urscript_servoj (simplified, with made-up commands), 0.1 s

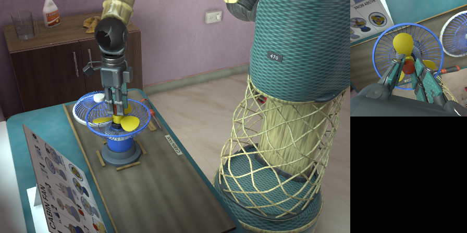R joints 141 17 20 97 -33 -53 86, 779 -197 203, 0 0 -100, -85 -53 0, 26. Torso joints 556. Camera 1383 552 864, -61 -53 -59, -66 75 2
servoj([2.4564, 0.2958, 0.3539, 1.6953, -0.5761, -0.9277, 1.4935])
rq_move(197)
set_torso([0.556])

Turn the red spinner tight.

servoj([2.4859, 0.1968, 0.2473, 1.6984, -0.4053, -0.8716, 1.9090])
rq_move(207)
